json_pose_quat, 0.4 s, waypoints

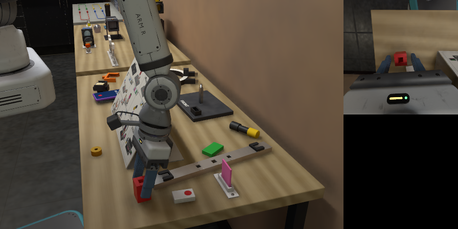R 265 -403 754, -26 4 -97, 15 99 -1, 56. Base. Camera 31 -961 1220, 44 78 -44, 87 -50 -2
{"arm": {"position": [0.265, -0.403, 0.754], "rotation": [0.132, -0.077, -0.988, -0.008], "gripper": 0.056}, "base": [0.000, 0.000, 0.000]}

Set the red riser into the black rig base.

{"arm": {"gripper": 0.044}}
